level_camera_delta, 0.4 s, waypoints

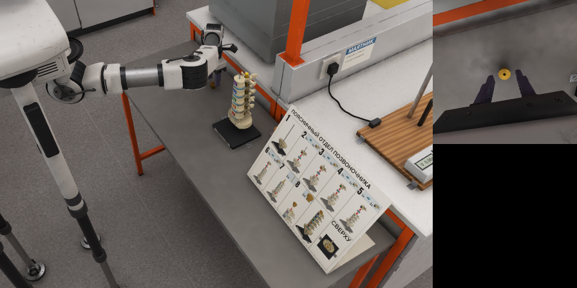R -5 1126 1343, 0 100 0, 55 0 -83, 46. Base. Camera 1171, 0 75 66, 100 -1 0

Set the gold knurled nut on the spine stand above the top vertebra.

R500518500500500500500 B500500500
